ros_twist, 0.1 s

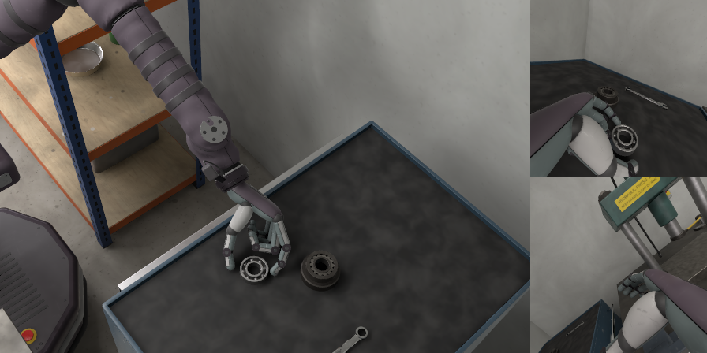R 478 -89 188, 52 83 -22, 85 -51 7, 114, tips 15 -24 137, 21 109 141, 4 109 141, -13 110 136, -28 111 118. L 709 431 13, 53 -56 -63, -73 -68 0, 41, tips 15 -3 140, 15 -81 140, 7 -35 80, -9 -32 70, -22 -32 62. Camera 1091 52 1048, -41 41 -81, 65 76 6

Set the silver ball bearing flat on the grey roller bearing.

right_twist: {linear: {x: 0.000, y: 0.000, z: 0.000}, angular: {x: 0.00, y: 0.00, z: 0.00}}
right_gripper: {position: 0.114}
right_thumb: {thumb_x: 0.000, thumb_y: 0.000, thumb_z: 0.000}
right_index: {index_x: 0.000, index_y: 0.000, index_z: 0.000}
right_middle: {middle_x: 0.000, middle_y: 0.000, middle_z: 0.000}
right_ring: {ring_x: 0.000, ring_y: 0.000, ring_z: 0.000}
right_little: {little_x: 0.000, little_y: 0.000, little_z: 0.000}
left_twist: {linear: {x: 0.000, y: 0.000, z: 0.000}, angular: {x: 0.00, y: 0.00, z: 0.00}}
left_gripper: {position: 0.039}
left_thumb: {thumb_x: 0.001, thumb_y: -0.045, thumb_z: -0.001}
left_index: {index_x: 0.000, index_y: 0.040, index_z: 0.000}
left_middle: {middle_x: 0.000, middle_y: 0.000, middle_z: 0.000}
left_ring: {ring_x: 0.000, ring_y: 0.000, ring_z: 0.000}
left_little: {little_x: 0.000, little_y: 0.000, little_z: 0.000}
